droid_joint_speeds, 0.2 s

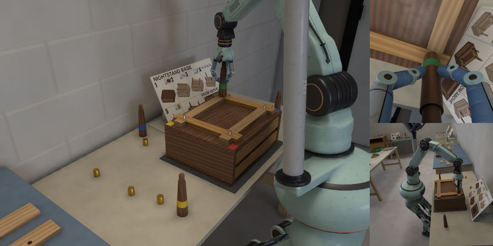R joints 9 26 91 2 55 -15, 512 -81 263, 0 0 -100, 100 10 0, 23, tips 0 -19 145, 17 9 145, -17 12 145. Torso joints 255. Base. Camera -499 819 752, 73 -50 -47, -57 -82 -1

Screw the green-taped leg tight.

[0.00, -0.01, 0.01, -0.01, -0.02, 2.16, 0.80, 0.000, 0.000, 0.000, 0.000, 0.000, 0.000, 0.000, 0.000, 0.000, 0.000, 0.000, 0.000, 0.00]
